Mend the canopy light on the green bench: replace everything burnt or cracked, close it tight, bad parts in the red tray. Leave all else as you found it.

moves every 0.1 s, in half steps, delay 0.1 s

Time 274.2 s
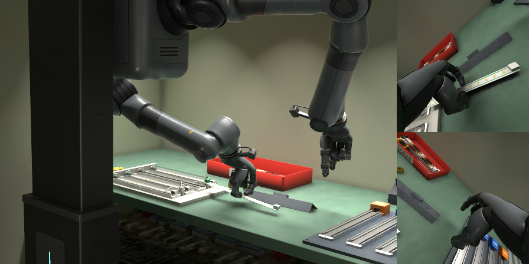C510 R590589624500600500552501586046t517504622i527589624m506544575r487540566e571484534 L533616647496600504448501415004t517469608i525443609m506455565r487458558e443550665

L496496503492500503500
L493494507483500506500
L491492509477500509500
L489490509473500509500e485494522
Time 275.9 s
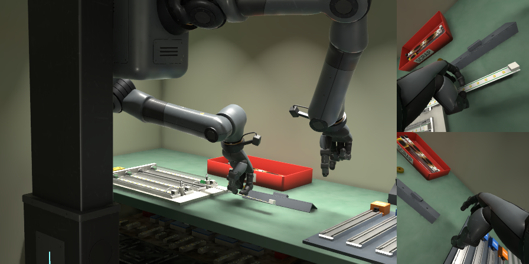C510 R590589624500600500552501586046t517504622i527589624m506544575r487540566e571484534 L529616649480595476453469417004t517469608i525443609m506455565r487458558e442548669

L496512503
L498508502
L500504500
L504502502
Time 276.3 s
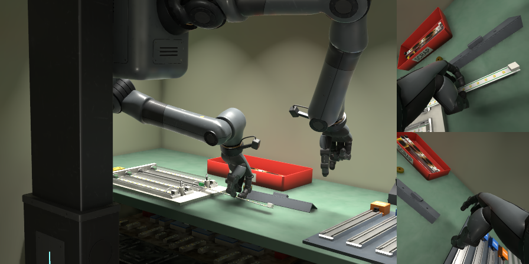C510 R590589624500600500552501586046t517504622i527589624m506544575r487540566e571484534 L528618650479595476453469417004t517469608i525443609m506455565r487458558e441549669

L505500505502500498500
L503500504511500489500
L500502502521498480500
L498504500527498475500
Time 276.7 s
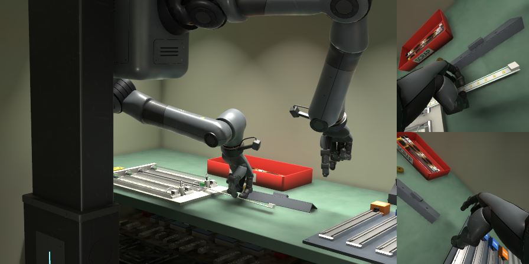C510 R590589624500600500552501586046t517504622i527589624m506544575r487540566e571484534 L530618651482596480452473416004t517470608i525443609m506455565r487458558e441549669

L496504498527498475500e486504498
L494502499516500484500
L494502503505500495500
L489502507
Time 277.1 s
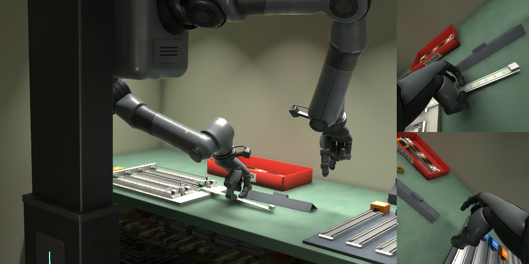C510 R590589624500600500552500586046t517504622i527589624m506544575r487540566e571484534 L529619651498600497451496413004t517469608i525443609m506455565r487458558e438550668

L485500510
L480500518502500502500
L473500521503500504500
L464502530
